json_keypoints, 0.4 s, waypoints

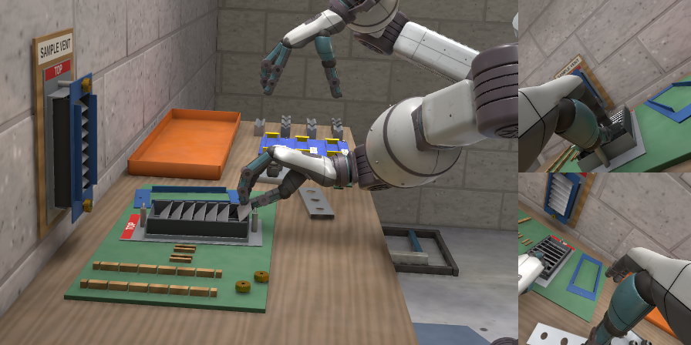R 700 -17 258, 0 0 -100, 100 0 0, 119, tips 21 -14 152, 30 130 154, 6 130 155. L 794 173 69, 70 10 -71, -71 -4 -70, 0, tips 22 -48 153, 30 -66 154, 6 -67 154. Base. Camera 757 1595 512, 2 -96 -26, -100 -3 5
{"right": {"points": [700.5, -16.9, 378.3, 630.9, -16.8, 258.3, 769.9, -16.9, 258.3], "thumb": [21.3, -13.5, 151.9], "index": [30.0, 129.6, 153.6], "middle": [5.7, 130.3, 154.5]}, "left": {"points": [710.6, 161.5, 154.3, 786.9, 172.8, 61.8, 801.2, 173.5, 75.9], "thumb": [21.8, -48.3, 152.8], "index": [29.7, -65.8, 154.4], "middle": [6.1, -66.6, 153.7]}, "base": [0.0, 0.0, 0.000]}

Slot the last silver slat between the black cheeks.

{"right": {"points": [700.2, -16.6, 378.4, 630.7, -16.6, 258.4, 769.7, -16.6, 258.4]}, "left": {"points": [712.3, 169.8, 150.8, 789.4, 175.0, 58.4, 803.8, 175.9, 72.7], "thumb": [23.5, -58.4, 149.8], "index": [29.8, -58.6, 152.3], "middle": [6.4, -63.7, 152.9]}}
